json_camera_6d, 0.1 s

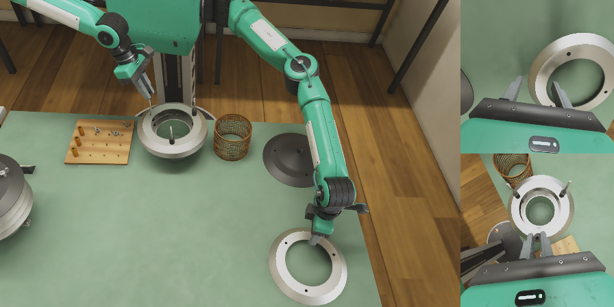R -249 -184 1048, 29 66 69, -28 75 -60, 15. L 243 223 1006, -8 62 78, -22 76 -62, 63. Camera 945, 8 -61 -79
{"right": {"position": [-0.249, -0.184, 1.048], "rotation": [0.916, 0.016, -0.401, -0.276, 0.751, -0.600], "gripper": 0.015}, "left": {"position": [0.243, 0.223, 1.006], "rotation": [0.972, 0.220, -0.079, -0.221, 0.757, -0.615], "gripper": 0.063}}

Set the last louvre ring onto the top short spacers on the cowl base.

{"right": {"position": [-0.251, -0.179, 1.056], "rotation": [0.916, 0.017, -0.400, -0.276, 0.752, -0.599], "gripper": 0.000}, "left": {"position": [0.241, 0.228, 1.013], "rotation": [0.972, 0.221, -0.078, -0.221, 0.757, -0.615], "gripper": 0.063}}
